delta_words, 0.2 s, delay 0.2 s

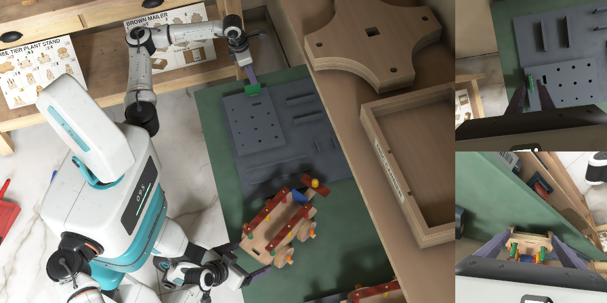R -116 1526 688, 49 70 53, -74 0 67, 110. L -90 1463 1349, 16 99 4, 20 0 -98, 30. Base. Camera 1587, -10 81 57, 99 12 0

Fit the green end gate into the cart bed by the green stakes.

R right 0 tipaway 0 close 10 L down 11 away 1 tipaway 0 open 1 B500500500
